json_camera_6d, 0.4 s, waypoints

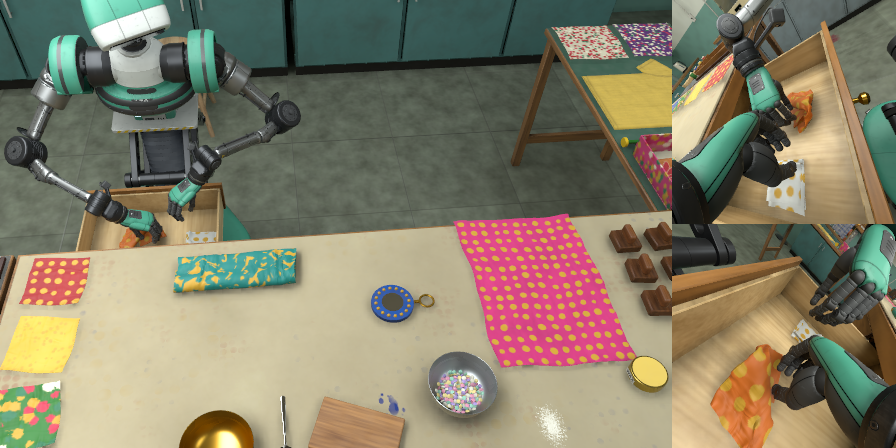R -611 36 2010, -2 66 75, 96 -19 19, 21, tips 15 29 124, 21 65 126, 4 65 125, -12 65 122, -28 68 109. L -486 -43 1993, -2 66 75, 86 -37 35, 24, tips 15 -27 124, 21 -66 125, 4 -67 125, -12 -67 122, -28 -69 109. Base. Camera 2270, 1 -66 -75
{"right": {"position": [-0.611, 0.036, 2.010], "rotation": [-0.272, -0.727, 0.631, 0.962, -0.194, 0.191], "gripper": 0.021, "thumb": [0.015, 0.029, 0.124], "index": [0.021, 0.065, 0.126], "middle": [0.004, 0.065, 0.125], "ring": [-0.012, 0.065, 0.122], "little": [-0.028, 0.068, 0.109]}, "left": {"position": [-0.486, -0.043, 1.993], "rotation": [-0.504, -0.657, 0.560, 0.864, -0.367, 0.346], "gripper": 0.024, "thumb": [0.015, -0.027, 0.124], "index": [0.021, -0.066, 0.125], "middle": [0.004, -0.067, 0.125], "ring": [-0.012, -0.067, 0.122], "little": [-0.028, -0.069, 0.109]}, "base": [0.000, 0.000, 0.000]}

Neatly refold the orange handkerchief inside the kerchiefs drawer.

{"right": {"position": [-0.611, 0.047, 2.020], "rotation": [-0.273, -0.726, 0.631, 0.962, -0.194, 0.192], "gripper": 0.020, "thumb": [0.015, 0.029, 0.124], "index": [0.021, 0.064, 0.125], "middle": [0.004, 0.065, 0.125], "ring": [-0.012, 0.065, 0.122], "little": [-0.028, 0.068, 0.109]}, "left": {"position": [-0.486, -0.043, 1.992], "rotation": [-0.494, -0.662, 0.563, 0.869, -0.361, 0.338], "gripper": 0.023, "thumb": [0.015, -0.027, 0.124], "index": [0.021, -0.066, 0.125], "middle": [0.004, -0.067, 0.125], "ring": [-0.012, -0.067, 0.122], "little": [-0.028, -0.069, 0.109]}, "base": [0.000, 0.000, 0.000]}
